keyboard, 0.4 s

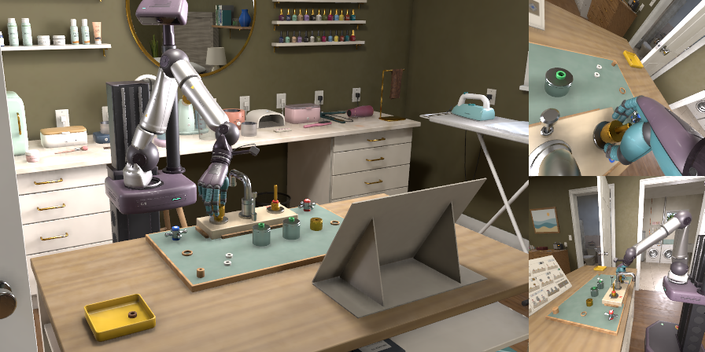R -137 584 1635, 0 100 0, -34 0 -94, 46, tips 15 16 124, 24 78 125, 6 78 125, -10 40 66, -22 39 59. Base. Camera 674, 0 28 96, 100 -1 0

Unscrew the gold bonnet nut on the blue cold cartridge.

> e47
